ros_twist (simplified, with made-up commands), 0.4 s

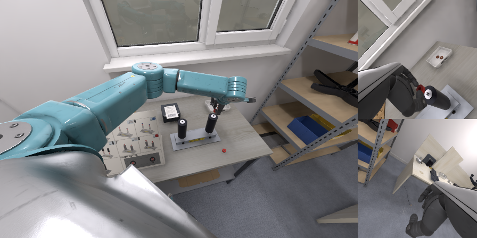R 504 -379 281, 0 0 -100, 41 -91 0, 22, tips 16 21 106, 17 72 108, 6 44 74. L 582 156 219, 0 0 -100, -72 -70 0, 6, tips 18 -31 107, 18 -60 109, 6 -45 63. Base. Head 36 48. Camera 123 47 639, 54 39 -74, 59 -81 0

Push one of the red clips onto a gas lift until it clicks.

right_twist: {linear: {x: 0.000, y: 0.000, z: 0.000}, angular: {x: 0.00, y: 0.00, z: 0.00}}
right_gripper: {position: 0.022}
right_thumb: {thumb_x: 0.000, thumb_y: 0.000, thumb_z: 0.000}
right_index: {index_x: 0.000, index_y: 0.000, index_z: 0.000}
right_middle: {middle_x: 0.000, middle_y: 0.000, middle_z: 0.000}
left_twist: {linear: {x: 0.000, y: 0.000, z: -0.009}, angular: {x: 0.00, y: 0.00, z: 0.00}}
left_gripper: {position: 0.000}
left_thumb: {thumb_x: 0.000, thumb_y: 0.000, thumb_z: 0.000}
left_index: {index_x: 0.000, index_y: 0.000, index_z: 0.000}
left_middle: {middle_x: 0.000, middle_y: 0.000, middle_z: 0.006}
cmd_vel: {linear: {x: 0.000, y: 0.000}, angular: {z: 0.000}}
head: {pan: 0.00, tilt: 0.00}
